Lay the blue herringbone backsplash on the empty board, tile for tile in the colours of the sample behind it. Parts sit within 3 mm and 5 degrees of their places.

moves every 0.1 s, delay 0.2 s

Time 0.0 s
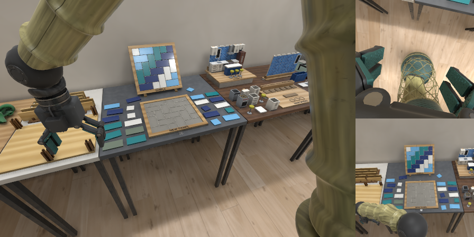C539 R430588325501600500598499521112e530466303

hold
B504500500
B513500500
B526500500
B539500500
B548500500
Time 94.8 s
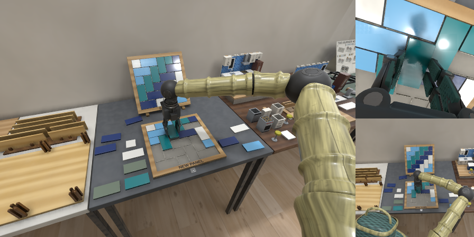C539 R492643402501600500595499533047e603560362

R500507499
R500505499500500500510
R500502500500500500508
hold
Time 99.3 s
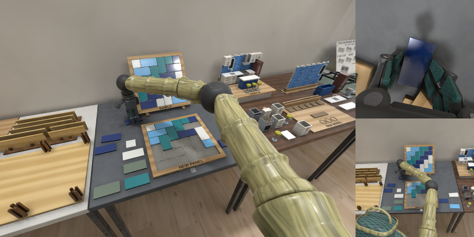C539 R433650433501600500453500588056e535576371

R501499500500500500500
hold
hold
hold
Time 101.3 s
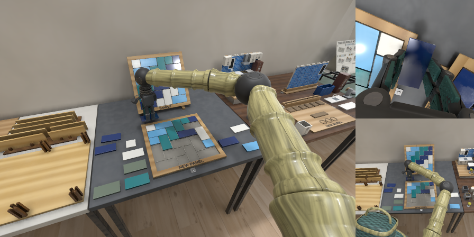C539 R464639427500600500459500591047e571567371

R551499493500502500500e549499489
R551500493499502500500e545498488
R550500493499502499500e544498486
R550500492e544498484
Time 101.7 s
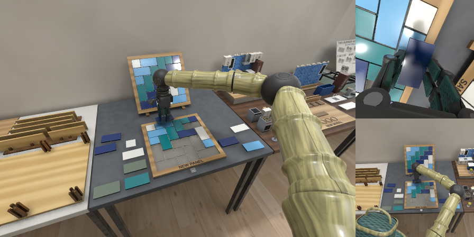C539 R486639424500600500462500592047e592566367

R549502492499502500500e544500482
R548504492499502500500e541502482
R542505493500502500500e534503484
R535505495500502499500e529503485
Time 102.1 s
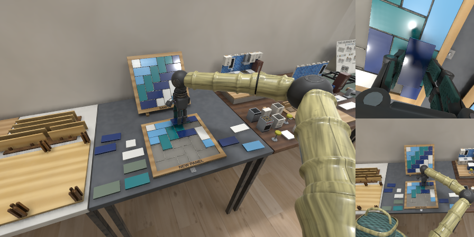C539 R508640421500600500464500593047e611566359

R525505496500502499500
R516504497
R508502499500501500500
hold
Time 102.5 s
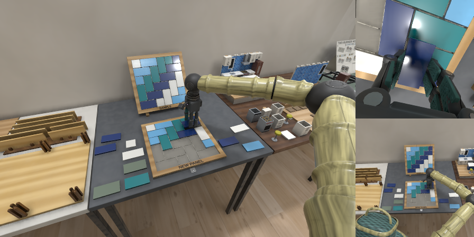C539 R520643419500600500467500594047e620567354

hold
hold
R499502499
R498506499
R498507500
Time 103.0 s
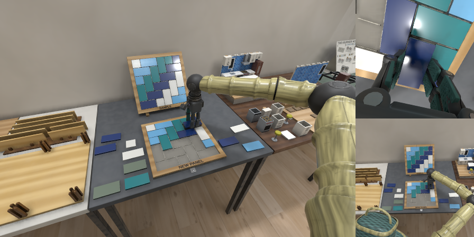C539 R521643419500600500467500595047e621567354

R499505500500501499510
R500502499500501500508
R500500499500500500500
hold
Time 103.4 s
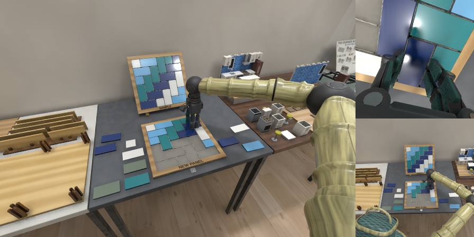C539 R520646419501600500468500595056e620568354

hold
R499499500
hold
hold
